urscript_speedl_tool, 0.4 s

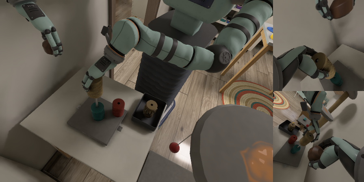R -212 293 362, 0 100 0, 72 0 -69, 45, tips 13 10 105, 17 68 106, 4 67 106. L -92 387 319, -22 96 15, 55 0 83, 51, tips 12 -8 104, 17 -71 105, 4 -71 105. Base. Camera 672, 12 79 60, 99 -15 0

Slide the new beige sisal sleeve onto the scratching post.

speedl(in_tool([0.000, 0.000, 0.000, 0.00, 0.00, 0.00]), a=5) # right
rq_move(162) # right
set_thumb([0.000, 0.000, 0.000]) # right
set_index([0.000, 0.000, 0.000]) # right
set_middle([0.000, 0.000, 0.000]) # right
speedl(in_tool([-0.037, 0.000, 0.120, 0.01, 0.48, -0.03]), a=5) # left
rq_move(142) # left
set_thumb([0.004, -0.005, -0.002]) # left
set_index([0.000, 0.005, 0.001]) # left
set_middle([-0.002, 0.004, 0.000]) # left
set_base([0.000, 0.000, 0.000])
